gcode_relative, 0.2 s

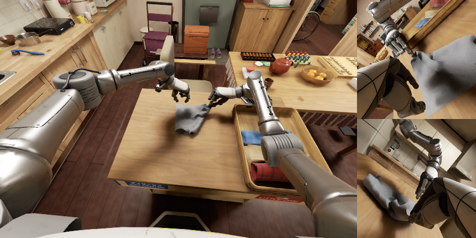R 717 -131 58, 2 52 -85, 4 85 52, 0, tips 16 38 136, 19 49 133, 7 48 68, -12 46 60. L 741 28 57, 12 -2 -99, -2 100 -2, 19, tips 14 -26 134, 16 -75 136, 7 -46 80, -11 -44 71. Base. Camera 134 5 637, 63 4 -78, 7 -100 0

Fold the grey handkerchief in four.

T2 G91 G1 X5.8 Y-3.6 Z-7.0 A0.0 B-0.2 C-0.3 S18.7
